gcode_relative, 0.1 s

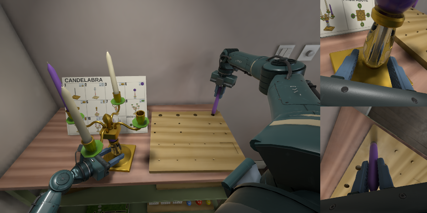R 438 -675 157, 0 0 -100, -98 -19 0, 16. L 502 -107 44, 28 -90 -33, -96 -29 0, 54. Base. Head -35 37. Camera 99 -50 567, 65 -46 -61, -58 -81 0

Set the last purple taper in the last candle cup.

T1 G91 G1 X0.2 Y3.3 Z7.3 A-0.6 B-0.9 C0.0 S0.0
T2 G91 G1 X0.0 Y0.0 Z0.0 A0.0 B0.0 C0.0 S54.2
